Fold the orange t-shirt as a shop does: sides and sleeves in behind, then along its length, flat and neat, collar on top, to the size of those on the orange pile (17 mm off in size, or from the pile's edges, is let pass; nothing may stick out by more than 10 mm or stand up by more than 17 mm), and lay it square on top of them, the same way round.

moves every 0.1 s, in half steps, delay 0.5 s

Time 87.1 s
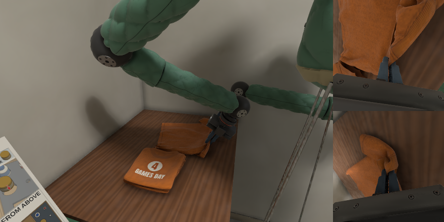C522 R563621487453586517581550469004e698579413 L544621439455586524582550473005e466511392

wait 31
R499500498500500493500 L500500500498500494500
R498502497495500486500 L501504502494500487500
R498504497496502483500 L499506503493500486500
R498506497496500483500 L498508504493500486500
R498506497496500483500 L501506504493502486500
R499504496495500486510 L502504503493502486510
R501500497496500491507 L501502502496500491506
hold
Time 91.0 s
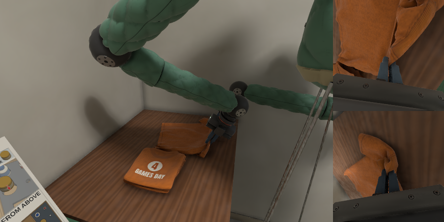C522 R562622487455588517582548469004e696579415 L545622439458588523584548472005e464511391

hold
hold
hold
hold
hold
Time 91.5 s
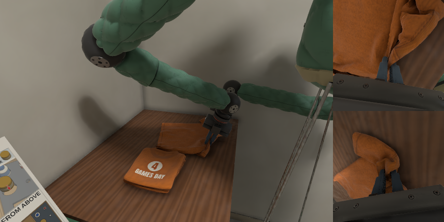C522 R562624486468594512588534467013e690580419 L545624441469594517589534469015e462511387

hold
hold
hold
hold
hold
hold
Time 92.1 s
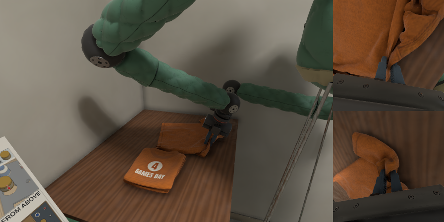C522 R562624486469594512588534467011e690580419 L545624441470594517589534469011e461511387

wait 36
R501498497500500500511 L501498497500500500511
hold
hold
hold
R499496498500500500511 L501496497500500500511
hold
R501494497502500499503 L499494498499500498504
R502482496501500497500 L499482496497500495500e491484501
R503466498498500494504 L502468492493500493503
R503458498498500494500 L503460491492502491500
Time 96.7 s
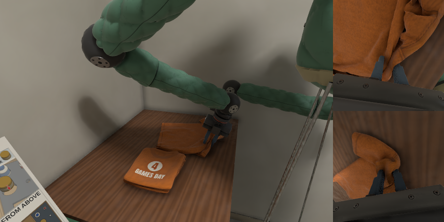C522 R562624486469594512588534466031e690580419 L545624441470594517589534469031e461511387

R503460498497500492504 L502460492493500490504
R503460498497500492500 L500460493493500490500
R502458499498500494503 L500458490490500490503
R501462502499500496500e488494528 L499452488493500490500e480466492
R501462504 L495446486497500492500
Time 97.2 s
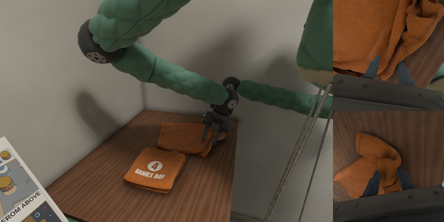C522 R562619486471595511589531466040e690580420 L545619440473596513590529468040e460508387

R502462506499500498500 L493440486497500492500
R502464506499500498505 L493440483497500492505
R500462507 L490440485497500492500
R497462507500500500503 L491442484497500492503e476462483
R500462507499500498500 L493440486497500492500
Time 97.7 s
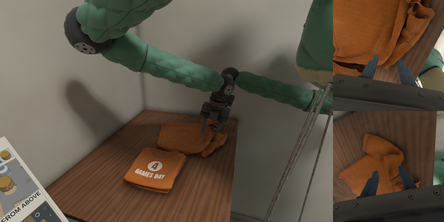C522 R563609487477597510590525466047e688579425 L545608438482598507592519466047e454501384

R502466506 L494446487495500493500
R501480502 L496468491498500497500
R500490500 L498486494
hold
hold
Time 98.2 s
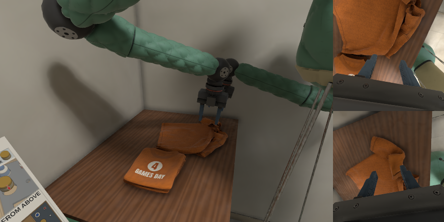C522 R563600489477597509591525466055e686578430 L543594435489599505593512465055e446491379

hold
hold
R497498495
R495496493 L498498497
hold
hold
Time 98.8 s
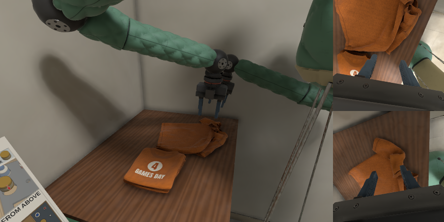C522 R563596490478597509591524465055e685578432 L542586433492600503593509465055e443487376

L501498497
hold
R499502498499500498497 L506506498500502500497
R498514501498500494500 L518526505499508498497
R497526502497502492500 L528544510499512496500
R497530502496502491500 L532550512499512496500
R497528502496502491496 L535550512499512496497e529530528
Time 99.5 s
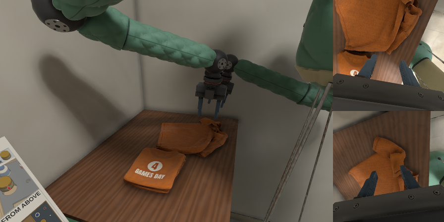C522 R563596490478597509591524465055e684578432 L542586433492600503593509465055e443487376

R497528502498502489500 L532548512498514497500
R497528502498502489500 L531548510497514495500
R497528502495502489500 L533550509498512494500
R497528502495502489496 L532550512499512496496
R496528501496500491500 L532548512499512496500
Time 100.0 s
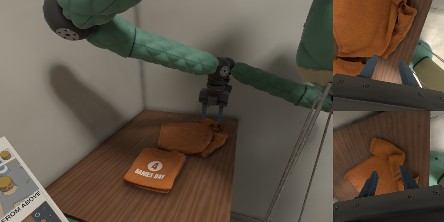C522 R562601491483598506592518464052e682578433 L547595436494600503591506458052e448493380

R496526501497500492500 L528544510499512496500e530524523
R498522501497500492500 L515538504e522520514
R502520499498500494500 L504530499
R501520497498500494500 L499528496
R499520496498500494500 L498526497
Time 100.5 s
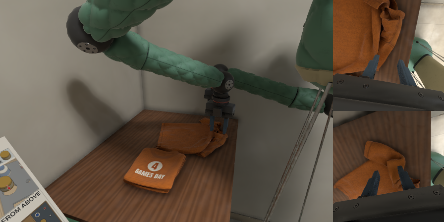C522 R561609492492600503592508462044e676579435 L555608439498600501586502448045e456502386

R499518496498500494500 L501526497
R501516497e486498512 L501524497
R499506498499500498500
R500500500
hold
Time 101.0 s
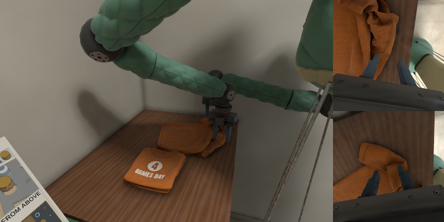C522 R561617493500600500592500462044e673579436 L560620441500600500582500443045e461508389

L501498497
hold
R501496497
R501498497
R501500497 L501500497
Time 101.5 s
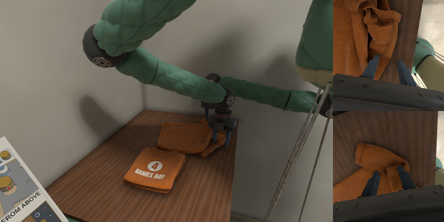C522 R561621493503600498592497462044e672579437 L560625441500600500582500443045e462511388

R501502497 L501502497
R501502497 L499502496
L498502497
R501500497 L499502498
R501502497 L501502497
R499502498 L501502497
